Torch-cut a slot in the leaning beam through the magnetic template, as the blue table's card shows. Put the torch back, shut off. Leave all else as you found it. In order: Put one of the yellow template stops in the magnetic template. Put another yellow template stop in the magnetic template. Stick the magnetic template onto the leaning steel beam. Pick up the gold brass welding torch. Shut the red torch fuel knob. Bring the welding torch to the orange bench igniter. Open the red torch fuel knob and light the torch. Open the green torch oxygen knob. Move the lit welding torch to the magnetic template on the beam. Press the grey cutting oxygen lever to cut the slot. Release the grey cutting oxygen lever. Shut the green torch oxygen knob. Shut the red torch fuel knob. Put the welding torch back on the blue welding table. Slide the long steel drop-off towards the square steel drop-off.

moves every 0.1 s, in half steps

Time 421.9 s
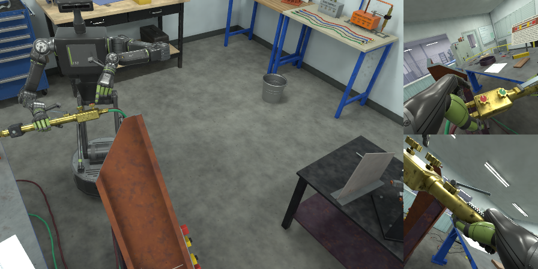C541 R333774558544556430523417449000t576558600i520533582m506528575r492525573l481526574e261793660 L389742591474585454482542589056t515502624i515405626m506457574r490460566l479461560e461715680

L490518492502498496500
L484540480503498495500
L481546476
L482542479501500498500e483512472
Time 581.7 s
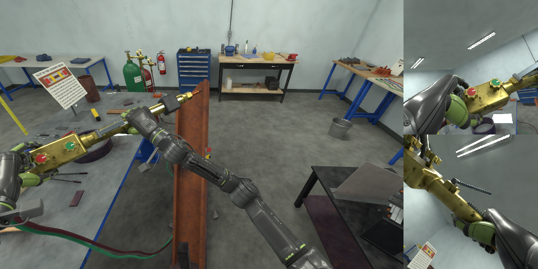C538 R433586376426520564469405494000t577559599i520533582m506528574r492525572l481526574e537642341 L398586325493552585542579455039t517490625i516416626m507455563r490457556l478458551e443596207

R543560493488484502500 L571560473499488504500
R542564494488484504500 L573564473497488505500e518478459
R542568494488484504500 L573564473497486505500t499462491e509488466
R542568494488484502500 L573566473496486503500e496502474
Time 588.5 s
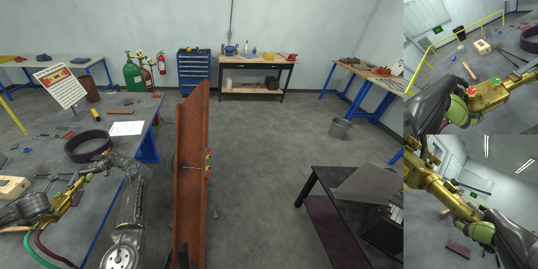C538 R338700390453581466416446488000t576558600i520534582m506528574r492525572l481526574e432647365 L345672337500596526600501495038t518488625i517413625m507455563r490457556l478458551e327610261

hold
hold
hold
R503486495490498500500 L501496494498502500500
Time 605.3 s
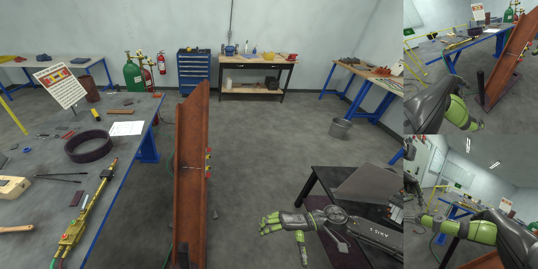C538 R565680316446582483416449519078t615506567i521600625m504599625r488600622l471600605e662636272 L541688266516589544593502462055t515501624i515406625m507457575r490460566l479461560e485647212

B504496501
B506494501
B508492501
B510489501
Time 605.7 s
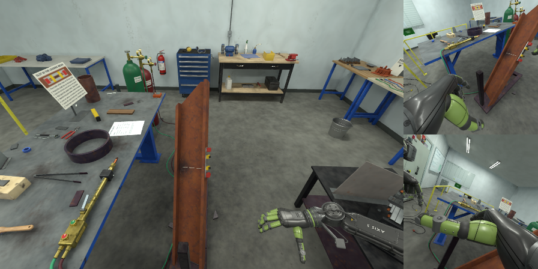C538 R565680320446582482416449518078t615506567i521600625m504599625r488600622l471600605e663636275 L541688270516589544593502463055t515501624i515406625m507457575r490460566l479461560e486647215

B513486501
B515483501
B518481502
B520479503
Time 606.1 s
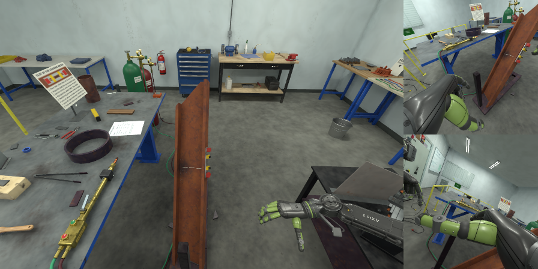C538 R568680329446582482416449518078t615506567i521600625m504599625r488600622l471600605e665636285 L544688279515589544593502463055t515501624i515406625m507457575r490460566l479461560e489647224

B522477503
B524475502
B526472502
B528470503
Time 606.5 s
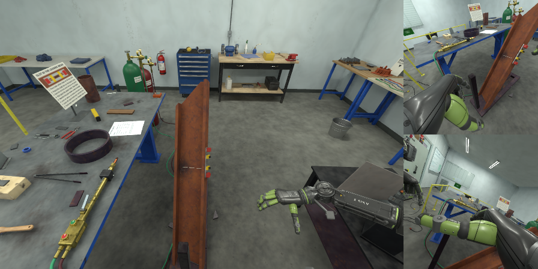C538 R570680343446582482416449517078t615506567i521600625m504599625r488600622l471600605e669636300 L547688292515589544593502464055t515501624i515406625m507457575r490460566l479461560e492647238

B530468504
B531466504
B533464504
R499498496 B536462504
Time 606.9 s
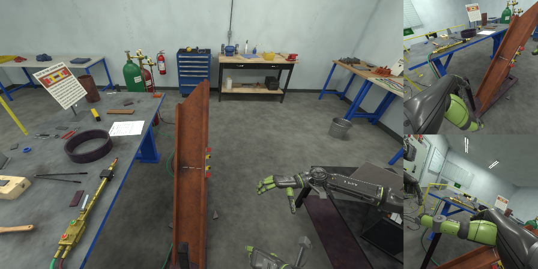C538 R574680362447582481415449516078t615506567i521600625m504599625r488600622l471600605e673636320 L551688311514589544594502465055t515501624i515406625m507457575r490460566l479461560e498647256

B537461504
B539459504
B541457505
B542455505
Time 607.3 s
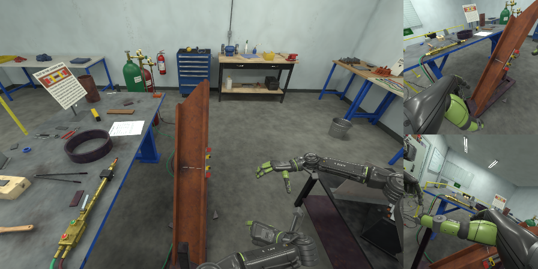C538 R578680385447582480415449515078t615506567i521600625m504599625r488600622l471600605e678636345 L556688334514589544594502466055t515501624i515406625m507457575r490460566l479461560e503647278

B543454505
B545452505
B546450505
B546450505
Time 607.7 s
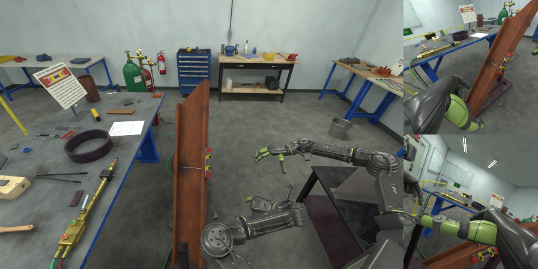C538 R583680413447582480415449514078t615506567i521600625m504599625r488600622l471600605e683636374 L562688361513589544595502467055t515501624i515406625m507457575r490460566l479461560e510647304

B548450505
B549449505
B550447506
B550446506
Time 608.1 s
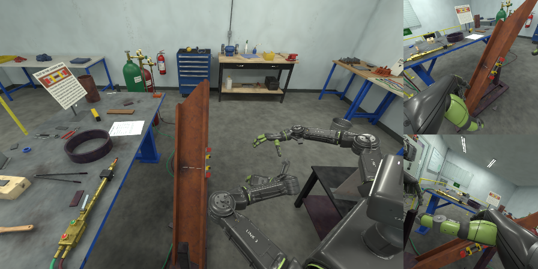C538 R588680442448582479415449513078t615506567i521600625m504599625r488600622l471600605e688636405 L567688391513589545595502469055t515501624i515406625m507457575r490460566l479461560e516647333

B551446506
B551445506
B552445506
B553444506
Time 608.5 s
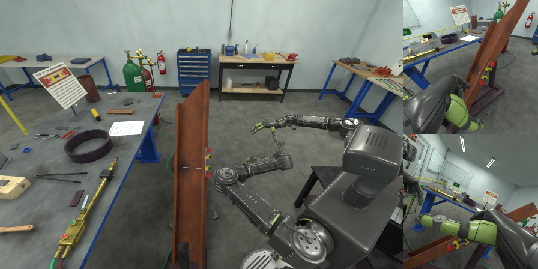C538 R592680474448582478415449511078t615506567i521600625m504599625r488600622l471600605e693636438 L573688422512589545596502471055t515501624i515406625m507457575r490460566l479461560e522647363

B552444506
B552445506
B552445506
B552445505
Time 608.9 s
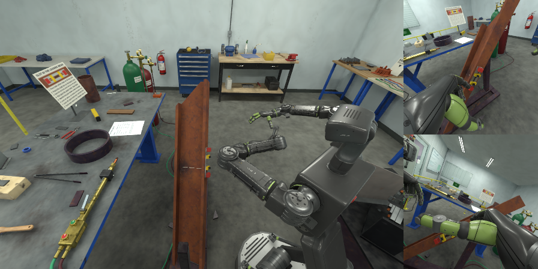C538 R596680506448582477414449510078t615506567i521600625m504599625r488600622l471600605e698636472 L577688454511589545596502472055t515501624i515406625m507457575r490460566l479461560e528647394

B552444506
B552445506
B552445506
B551446505
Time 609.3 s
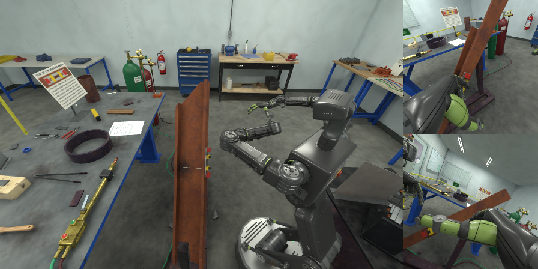C538 R599680538449582476414449508078t615506567i521600625m504599625r488600622l471600605e701636506 L582688485510589545597502474055t515501624i515406625m507457575r490460566l479461560e533647424

B550446506
B549448506
B548449505
B547449505
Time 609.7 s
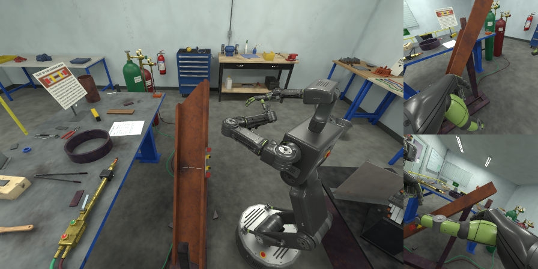C538 R602680568449582475414449507078t615506567i521600625m504599625r488600622l471600605e705636538 L585688515509589545597502476055t515501624i515406625m507457575r490460566l479461560e538647454

B546451505
B545453505
B544453505
B543454505
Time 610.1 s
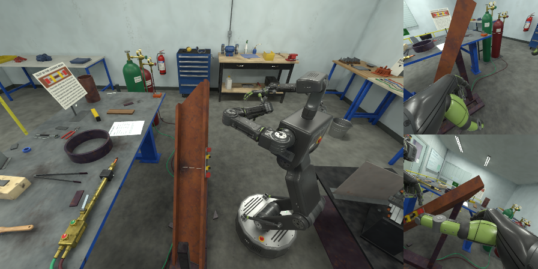C538 R604680596450582474414449505078t615506567i521600625m504599625r488600622l471600605e707636567 L588688543509589546597502477055t515501624i515406625m507457575r490460566l479461560e541647480

B541456505
B539458504
B537460504
B536462504
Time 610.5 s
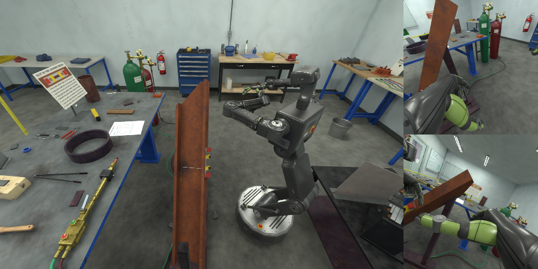C538 R605680621450582473414449504078t615506567i521600625m504599625r488600622l471600605e709636593 L590688568508589545598502479055t515501624i515406625m507457575r490460566l479461560e544647504

B535463504
B532466504
B530468504
B529469503
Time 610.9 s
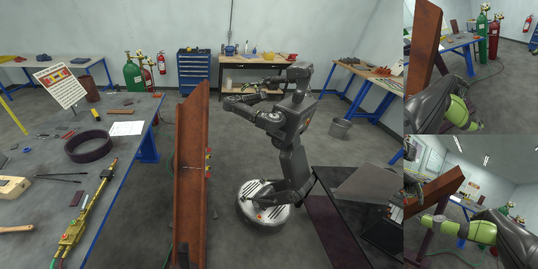C538 R606680641450582473414449503078t615506567i521600625m504599625r488600622l471600605e710636615 L591688587507589546598502480055t515501624i515406625m507457575r490460566l479461560e546647524

B527472503
B525474503
B522476503
B520478502
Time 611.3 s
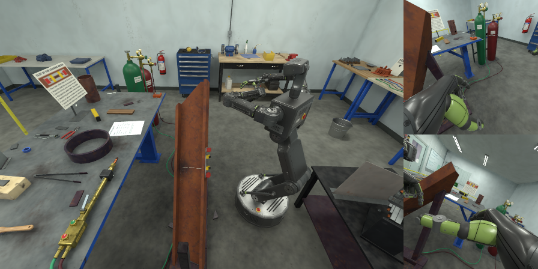C538 R606680657451582472414449502078t615506567i521600625m504599625r488600622l471600605e711636631 L592688603507589546598502481055t515501624i515406625m507457575r490460566l479461560e548647539

B518481502
B516483501
B513486501
B511489501
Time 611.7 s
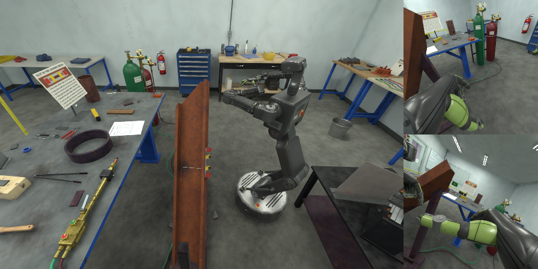C538 R607680666451582472414449502078t615506567i521600625m504599625r488600622l471600605e711636642 L593688612507589546598502481055t515501624i515406625m507457575r490460566l479461560e549647549

B508491501
B506493501
B504495501
hold
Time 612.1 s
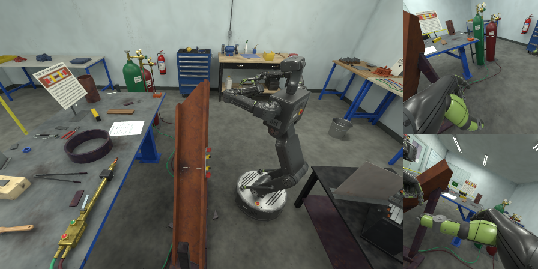C538 R606680671451582472414449502078t615506567i521600625m504599625r488600622l471600605e711636646 L593688617507589546598502481055t515501624i515406625m507457575r490460566l479461560e549647552

hold
hold
hold
B501498501
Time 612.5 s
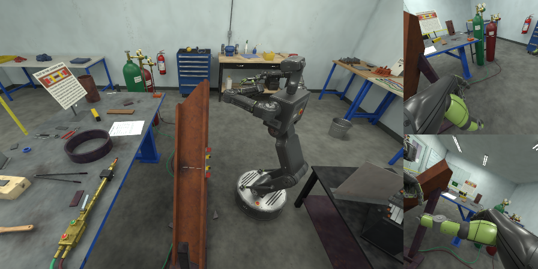C538 R607680671451582472414449502078t615506567i521600625m504599625r488600622l471600605e711636646 L593688617507589546598502481055t515501624i515406625m507457575r490460566l479461560e549647553

B504496503
B506492505
B509488507
B512485509
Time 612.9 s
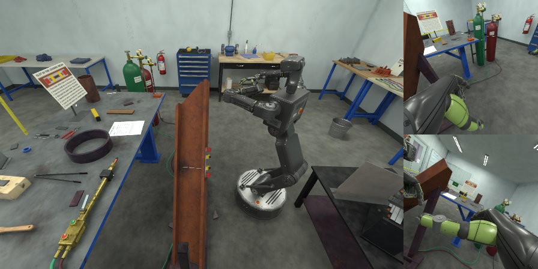C538 R605680674451583472414449500078t615506567i521600625m504599625r488600622l471600605e710636651 L592688620506589546598502483055t515501624i515406625m507457575r490460566l479461560e550647555

B515482511
B517479513
B519475515
B522472517
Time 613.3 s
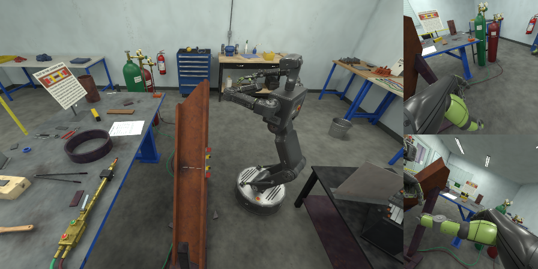C538 R602680683452582470414449497078t615506567i521600625m504599625r488600622l471600605e707636664 L591688629504589546599502487055t515501624i515406625m507457575r490460566l479461560e551647563

B525469519
B527467520
B529465522
B531462523
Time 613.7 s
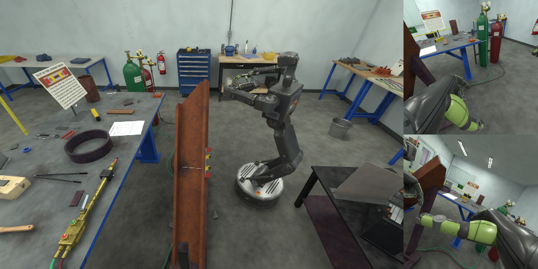C538 R595680698454582467414449492078t615506567i521600625m504599625r488600622l471600605e701636685 L588688643501589546600502493055t515501624i515406625m507457575r490460566l479461560e551647574

B533459525
B535457527
B537455528
B540452530
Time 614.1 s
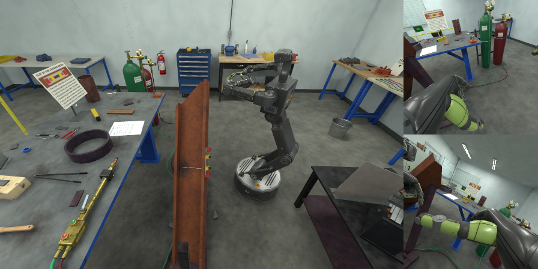C538 R585680716457582463415449485078t615506567i521600625m504599625r488600622l471600605e692636712 L582688661498589546600502501055t515501624i515406625m507457575r490460566l479461560e551647589

B541450531
B542449532
B543447532
B545446533
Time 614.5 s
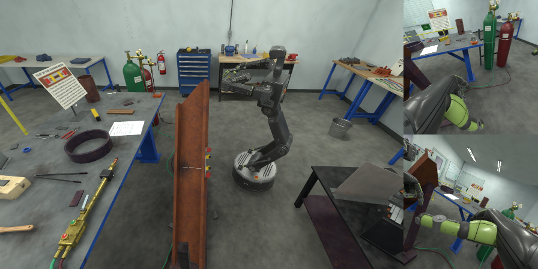C538 R571680737461582459417449477078t615506567i521600625m504599625r488600622l471600605e678636744 L573688682493589546599502510055t515501624i515406625m507457575r490460566l479461560e550647608

B546445534
B547444535
B547443536
B547443536
